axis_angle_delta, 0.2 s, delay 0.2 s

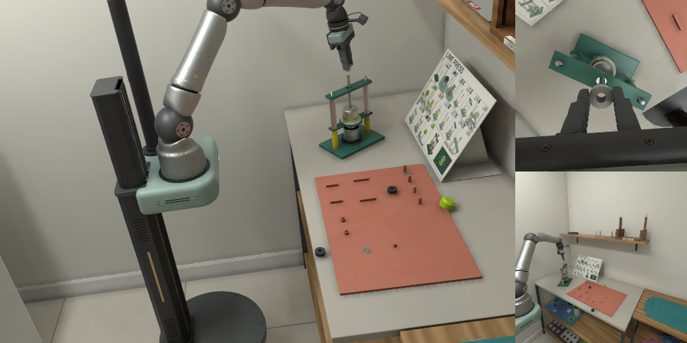R 612 222 306, 14 -9 -99, -50 -87 1, 26. Base. Camera 310 -1575 1086, -2 84 -54, 99 -6 -13

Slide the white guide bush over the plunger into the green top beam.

position: 0.0 0.0 -0.5; gripper: 1.6
base: 0.0 0.0 0.0
